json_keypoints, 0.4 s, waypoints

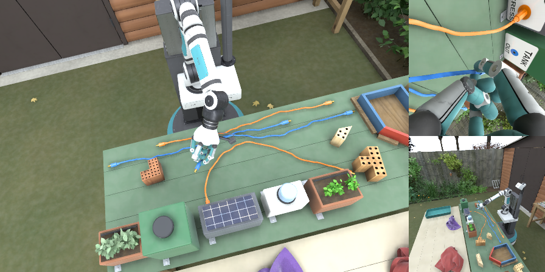R 579 -53 92, 55 -40 -73, 13 -83 55, 28, tips 0 30 96, 9 -6 147, 16 22 108, -8 5 147, 16 4 113. Base. Camera 986 -9 1028, -48 -1 -88, 16 98 -10
{"arm": {"points": [512.9, -5.2, 179.7, 575.5, -33.1, 78.3, 582.0, -72.9, 104.8], "thumb": [0.0, 30.0, 95.6], "index": [8.9, -6.0, 147.3], "middle": [16.0, 21.8, 108.5], "ring": [-7.6, 5.5, 146.9], "little": [15.9, 4.3, 113.2]}, "base": [0.0, 0.0, 0.000]}

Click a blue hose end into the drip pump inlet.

{"arm": {"points": [538.4, 5.4, 182.8, 607.6, -8.7, 84.4, 619.9, -33.9, 102.3], "thumb": [0.0, 27.6, 100.5], "index": [-2.5, 0.4, 140.3], "middle": [16.4, 22.4, 108.7], "ring": [1.8, -3.8, 139.6], "little": [18.6, 6.0, 107.0]}, "base": [0.1, 0.0, 0.000]}
